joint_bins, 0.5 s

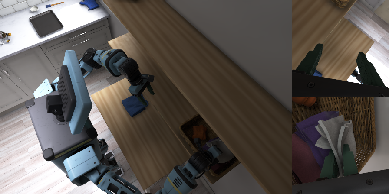R joints 93 69 -60 81 75 -67 -79, 586 -534 1251, 75 -1 -66, 66 -1 75, 11. L joints 128 -2 -74 66 107 -85 12, 417 -145 1391, 22 -44 -87, -90 -43 -1, 64. Torso joints 517. Base. Camera 158 -553 2236, 26 43 -87, 85 -53 -1

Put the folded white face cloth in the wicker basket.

125 131 127 132 132 124 128 12 128 128 128 128 128 128 128 148 128 128 128 128
